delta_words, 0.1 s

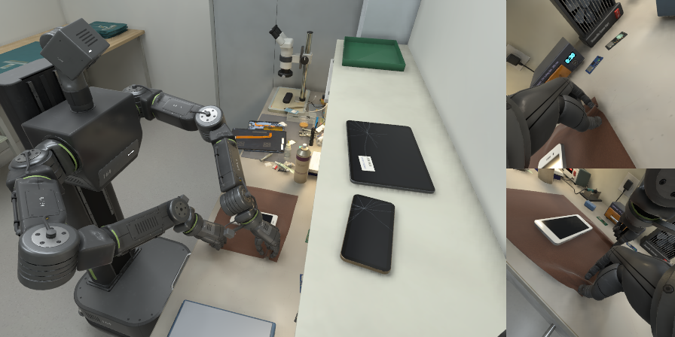R -105 762 601, 2 98 18, 100 -2 -3, 7, tips 14 23 105, 14 48 106, 5 37 62, -9 33 55, -17 33 50. L 48 762 557, 0 100 0, -95 0 32, 9, tips 12 -24 105, 13 -54 106, 5 -36 62, -8 -34 56, -18 -33 50. Base. Camera 1525, 1 62 78, 100 -1 0

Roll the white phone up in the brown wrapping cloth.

R right 4 down 3 near 2 tipaway 0 close 7t499506499i500494499m500500500r500500500l500500500 L left 3 down 5 away 1 tipaway 0 close 7t501495500i501506500m500500500r500500500l500500500 B500500500
